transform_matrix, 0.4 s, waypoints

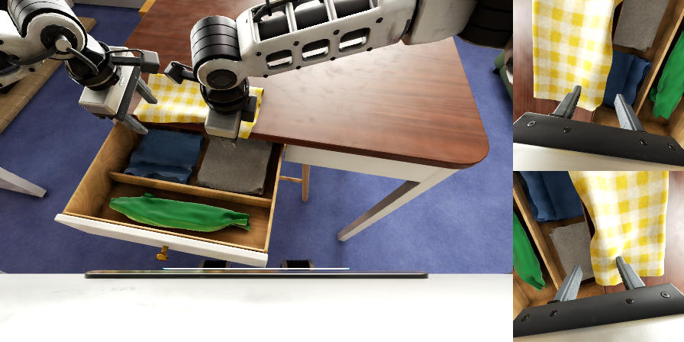R 402 48 807, 25 2 -97, 95 -17 24, 61. L 434 229 816, 20 -10 -97, -96 17 -21, 60. Base. Head 0 62. Camera 104 0 1185, 47 0 -88, 0 -100 0
right matrix: 0.162 0.955 0.250 0.402 0.985 -0.173 0.024 0.048 0.066 0.242 -0.968 0.807; gripper: 0.061
left matrix: -0.187 -0.962 0.198 0.434 -0.980 0.169 -0.103 0.229 0.065 -0.214 -0.975 0.816; gripper: 0.060
base: 0.000 0.000 0.000
head: 0.000 1.081

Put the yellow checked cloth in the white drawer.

right matrix: 0.152 0.944 0.294 0.402 0.986 -0.164 0.019 0.048 0.066 0.287 -0.956 0.803; gripper: 0.060
left matrix: -0.191 -0.944 0.270 0.433 -0.979 0.165 -0.118 0.229 0.066 -0.287 -0.956 0.804
head: 0.000 1.080
